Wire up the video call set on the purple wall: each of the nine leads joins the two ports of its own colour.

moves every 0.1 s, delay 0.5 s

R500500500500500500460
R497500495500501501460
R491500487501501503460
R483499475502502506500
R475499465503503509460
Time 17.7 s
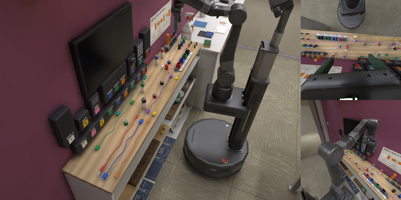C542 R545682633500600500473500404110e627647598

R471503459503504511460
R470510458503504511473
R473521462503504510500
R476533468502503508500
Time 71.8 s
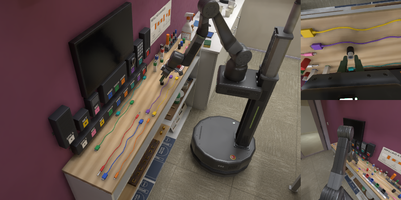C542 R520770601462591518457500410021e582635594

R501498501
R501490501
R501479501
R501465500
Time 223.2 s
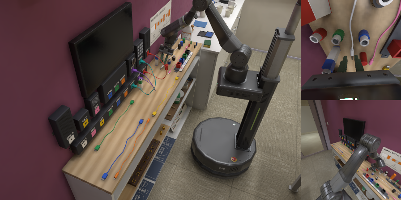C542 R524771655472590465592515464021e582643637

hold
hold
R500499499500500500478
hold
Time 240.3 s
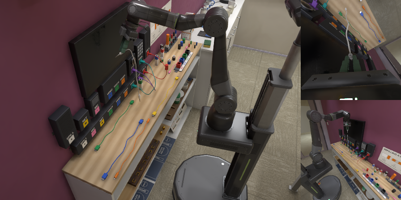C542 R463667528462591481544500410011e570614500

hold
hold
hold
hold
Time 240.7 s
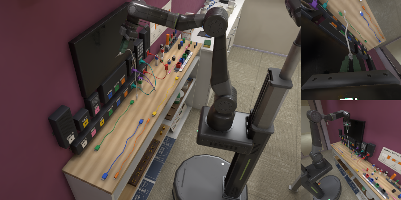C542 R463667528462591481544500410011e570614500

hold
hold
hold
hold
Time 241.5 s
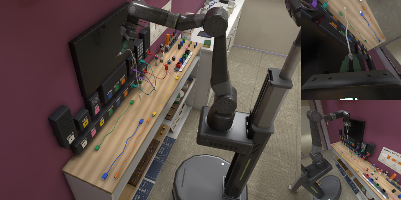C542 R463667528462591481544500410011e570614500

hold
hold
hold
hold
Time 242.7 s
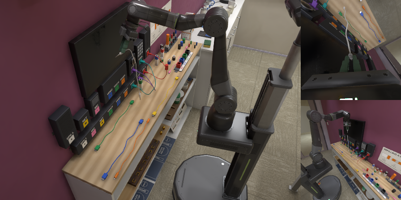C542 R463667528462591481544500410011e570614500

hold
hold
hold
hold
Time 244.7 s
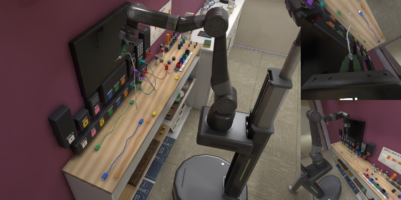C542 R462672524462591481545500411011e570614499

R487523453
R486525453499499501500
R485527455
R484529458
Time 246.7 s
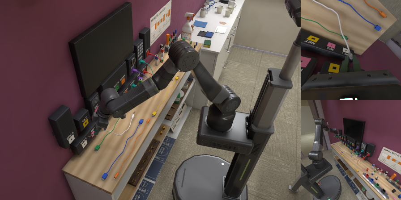C542 R431738450459591495512500401011e533637466

R498518503500513500500
R499516504500511500500
R499513503500509500500
R500511502499506500500
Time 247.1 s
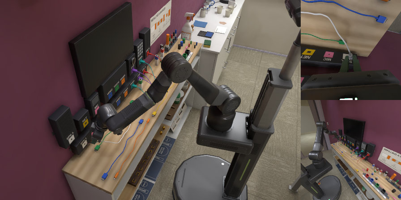C542 R427751447459591507484500401011e526646459

R500509502499504500500
R500506502500503501500
R500503501
R501501500500500500500
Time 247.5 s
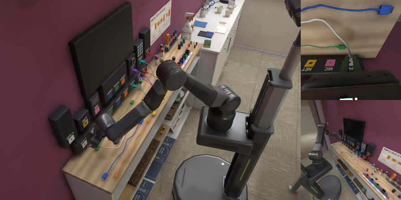C542 R426760448461591515465501406011e521653456

hold
hold
hold
hold
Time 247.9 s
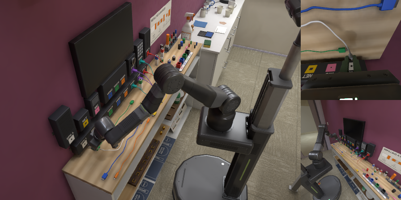C542 R425764448462591518458500409011e519656455

R501499501
R501499502
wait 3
R497498503501500502500
R493499505501501503500
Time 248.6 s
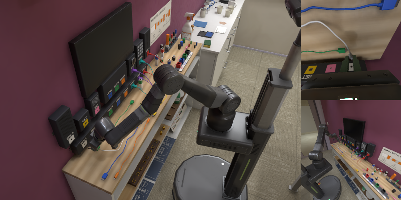C542 R425765448462591518458500409011e519656455

R493499504
R496499503
R497499503
R497499503
R496499503
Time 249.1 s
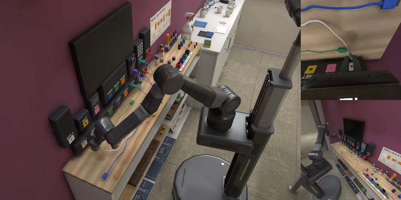C542 R424765449461590518458500409011e519656455

R494498504
R492498505
R487499507
R482501510
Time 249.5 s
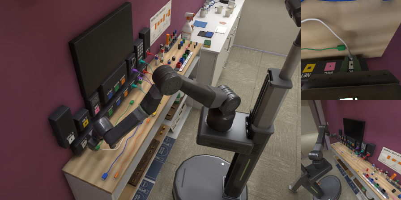C542 R422765450460590519457500410011e517658456

R483502510
R486497507
R489497506
R491497506
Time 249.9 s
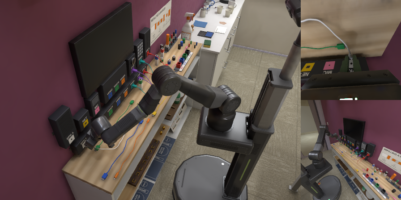C542 R420765451461590518457500410011e516659456

R492497504
R496497502
R501497500
R502497500
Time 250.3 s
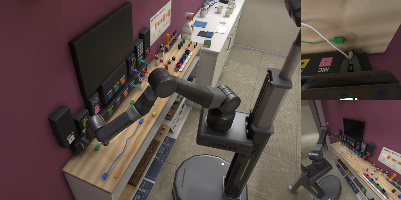C542 R414765454461590519457500410011e513663458

hold
hold
R509496497
R519495493
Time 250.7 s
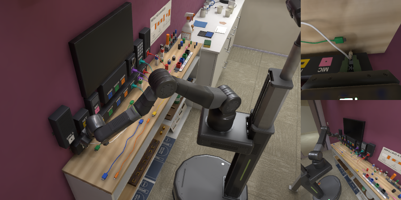C542 R414765454462590518457500410011e513664458

R527495488501499500500
R528496486500497500500
R519497488500491500500
R508499491500486500500
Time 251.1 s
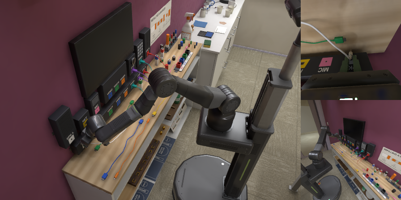C542 R414765454460590518457500410011e513663458

R501500492500483499500
R501500492500482499500
R501499492500482500500
R501499492500481500500
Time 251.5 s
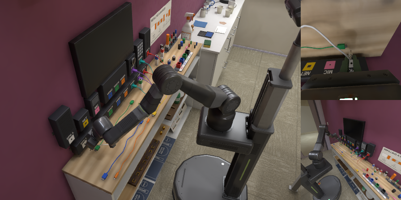C542 R423764449459589518459500409011e519656456

R500499492500481499500
R500499492500482499500
R501499492500482499500
R502499492500481500500
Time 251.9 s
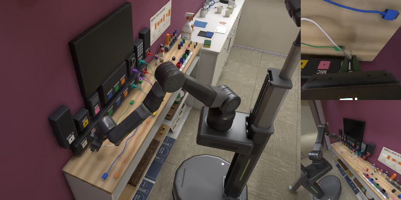C542 R425764446457590510478501402011e520654456

R502499492500481500500
R502499493500482500500
R502500495500486499500
R503502497500489499500
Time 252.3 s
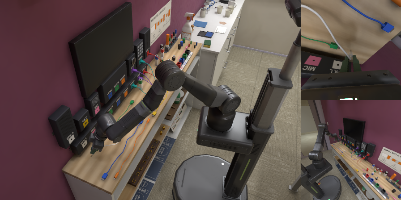C542 R424764441457590497509501400011e520653457

R506506500500494500500
R509509504
R510511506
R509511506
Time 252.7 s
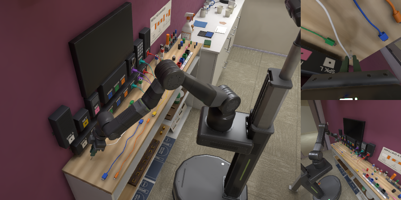C542 R425764438459590485536501407011e520653459

R509515505
R506517504
R505517503
R505513503500500500513
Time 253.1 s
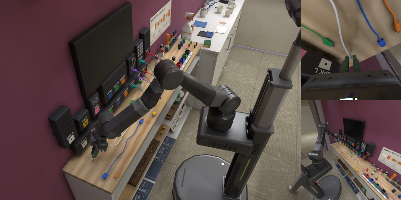C542 R427767437462590481545501411011e519654459

R504507502
hold
hold
hold
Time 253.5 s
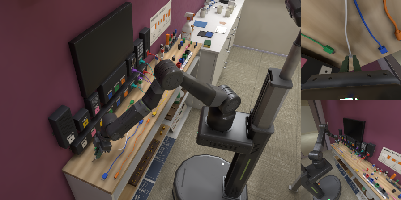C542 R430772439462590481545501411011e518655459

hold
hold
R501493501
R501487501
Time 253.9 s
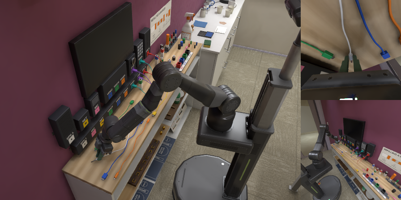C542 R431776440461590481545501411024e517656459

R501480500
R500477500
R500479500
R500484500
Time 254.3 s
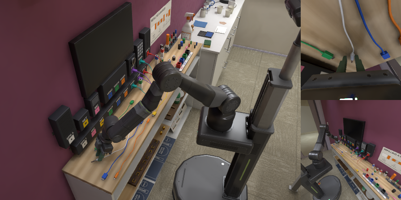C542 R431776440462590481545501411024e517656459

hold
R501497500
hold
R501498501
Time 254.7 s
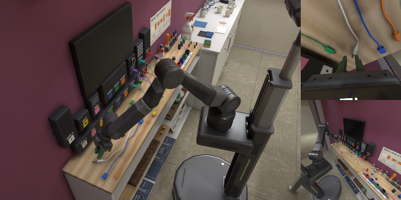C542 R431769440462590481545501411024e520652460

hold
R502501500500503500500
R503504498500506500500
R505507497500510500500
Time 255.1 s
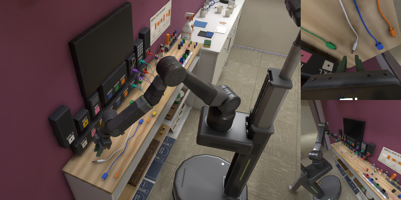C542 R430765440462590482545501411024e522650461

R506509497500513500500
R506510496499515500500
R506510496499515500500
R505511497500511500500
R504513498500508500500
R502514500
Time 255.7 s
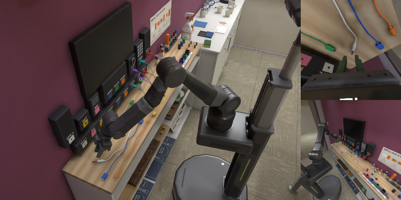C542 R431767439460591485537501407024e522651459

R502514501
R501508501
hold
hold
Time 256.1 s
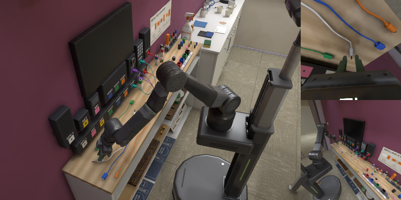C542 R433772437459591493518500402024e522653455

R501499501500500500475
hold
hold
hold
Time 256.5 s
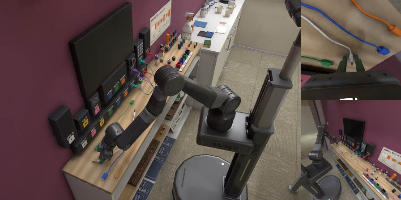C542 R434778437458591494514500401024e520657453

R501497500
R501489500
R501480501500502501500
R498477505500507501500
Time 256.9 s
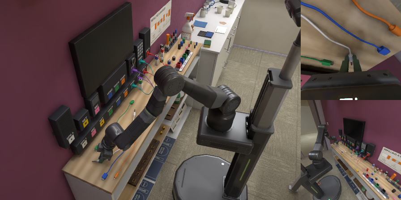C542 R434778437458591494514500401011e519657453

R495481510500513500500
R492487512500517500500
R492490513500519500500
R492492513500519500500
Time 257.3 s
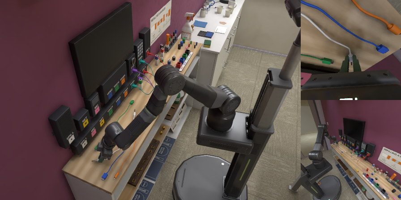C542 R433775437458591494514500401011e520656453

R492491513500519501500
R493492513500518501500
R493493512500517500500
R493498512500512500500
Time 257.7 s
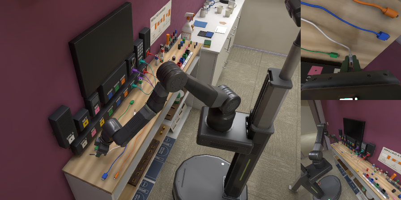C542 R431768441458591503494500400011e522653455

R494502510500507500500
R497501506500504500500
hold
hold
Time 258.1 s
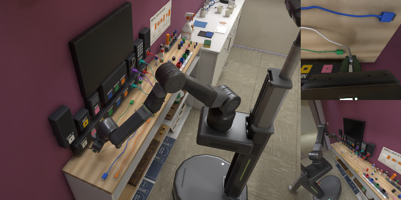C542 R427765446460590514467500406011e521654455

hold
R498500502501499502500
R495500503501499503500
R495500503
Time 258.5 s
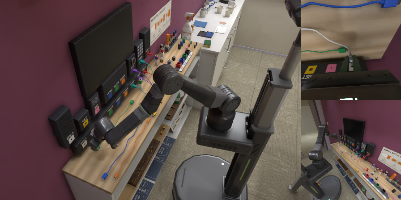C542 R425765449462591518457500410011e519657455

R497499503
R497499503
R497499503
R496499503
R494498504
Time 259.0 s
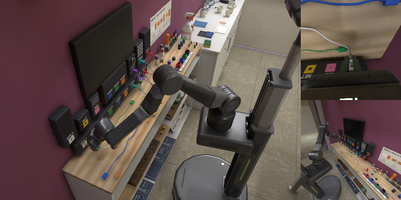C542 R423766449460590519458500409011e518657455

R492498505
R490499506
R487499507
R483499508
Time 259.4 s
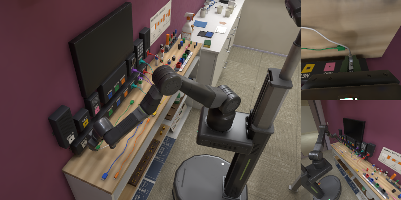C542 R421766450459589519458500409011e517658456

R482499509
R480499510
hold
hold
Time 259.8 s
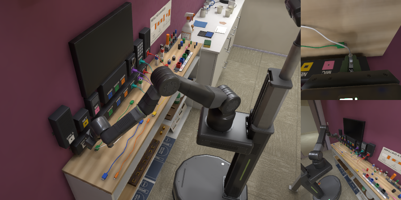C542 R419766452460590519458500409011e515660457

R495499503
R499499501
R500499501
hold
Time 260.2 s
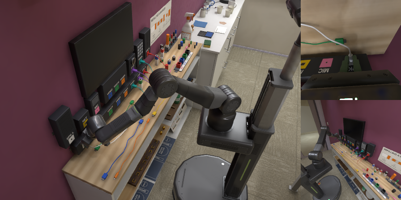C542 R415766453462590518458501409012e513664458

hold
R500499502
R500499502501500501510
hold
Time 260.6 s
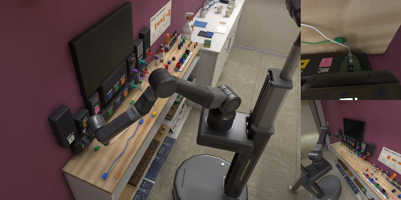C542 R414766454461590518458500409011e513663458

hold
R501499501
R502498500
R505490498500500501500
R510481498
R519473500500503501500
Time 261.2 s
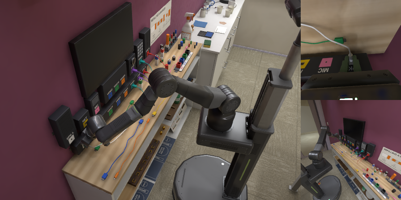C542 R414766454460590519458500409011e513663458

R528473504500507500503
R533486513500512500500
R534501522500516500500
R531507527499518500500
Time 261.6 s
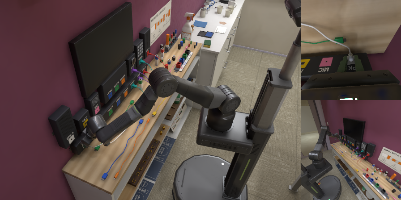C542 R415764454460590519458500409021e514662458

R527504528499518500500
R523502529500518499500
R521500530500518499500
R520499530500518500500
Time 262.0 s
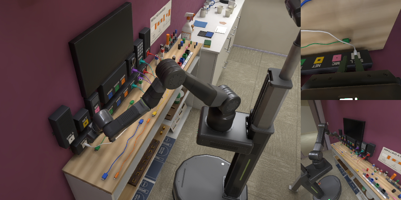C542 R425755455461589523449500414024e522651459

R520499530500518500500
R520499529500518500500
R520499529499518500500
R520499529499518500500
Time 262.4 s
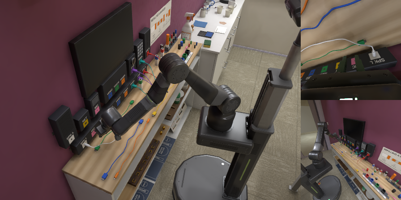C542 R437758467468590531428499430024e524647462

R520500529500518500500
R520499529500518500500
R521499529500518500500
R520499529500518500500
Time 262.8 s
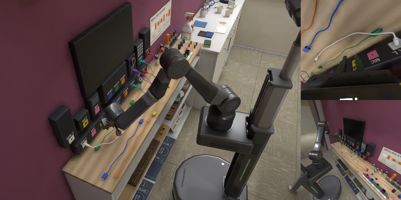C542 R444758478477590538414499449024e525644466

R520500528500518500500
R521501528499518500500
R522502530499518500500
R524509532500516500500
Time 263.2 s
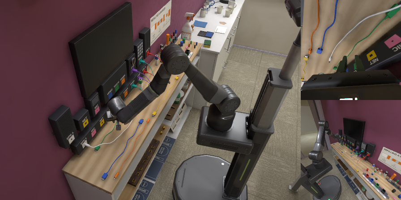C542 R453758492489590542403499477024e526642472

R525515532500514500500
R521516527500510500500
R515512519500506500500
R508506509500503500500
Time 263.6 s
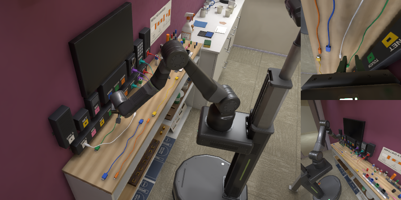C542 R461758504500590543400498504024e526640477

R503501503
hold
hold
R501500500
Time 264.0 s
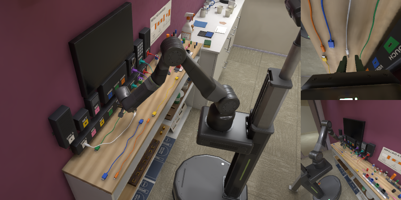C542 R471764517509591541403498525024e525641484

hold
R501500500
R501500500
hold
hold
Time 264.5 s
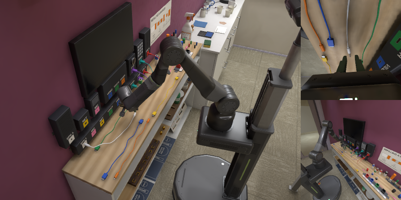C542 R473765519510591541404499527024e524641486

R504507503500498500500
R506515506500497499500
R507519507500497499500
R505519506500497500500
R504518503499498500500
R502516501
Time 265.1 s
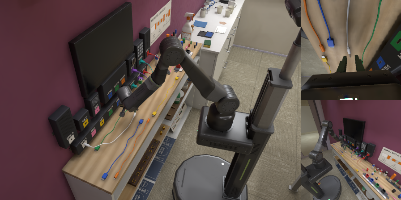C542 R473766519510591541404498527024e524641486

R501509500500500500500
hold
hold
R501499500500500500476
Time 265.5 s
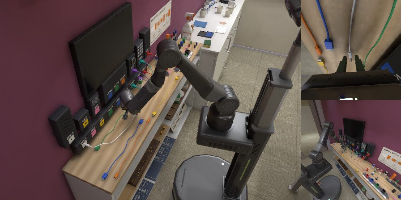C542 R475774522509590542403500523024e520645487

hold
hold
hold
R501498500
R501489499
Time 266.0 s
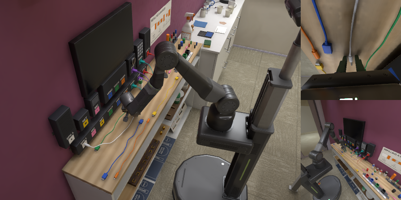C542 R475778522510591541403500522024e518647487

R500478498
R498465495500498500500
R496456491500496500500
R494451485500492500500
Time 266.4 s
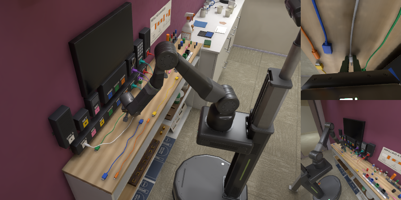C542 R475778522510590541403500522011e518648487

R491451480500488500500
R489452476500485500500
R487454473500483500500
R486457471500482500500
